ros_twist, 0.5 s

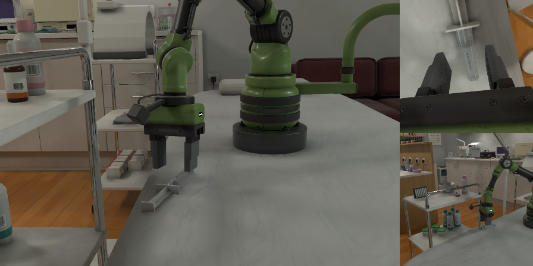R 278 -199 46, 9 -2 -100, -29 -96 -1, 50. Camera 967 -117 267, -97 -5 -24, -5 100 -2

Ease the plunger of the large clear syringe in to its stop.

twist: {linear: {x: 0.000, y: 0.000, z: -0.043}, angular: {x: 0.01, y: 0.00, z: 0.02}}
gripper: {position: 0.040}
